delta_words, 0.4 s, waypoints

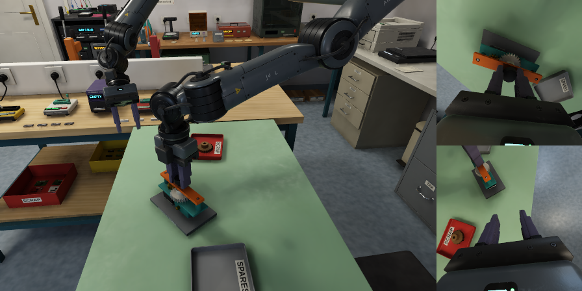R -271 384 700, 25 76 -60, -92 0 -38, 44. L -101 436 517, 0 100 0, 80 0 -60, 28. Base. Camera 1401, -1 54 84, 100 1 0

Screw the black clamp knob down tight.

R right 0 L right 1 away 1 cw 49 close 28 B500500500
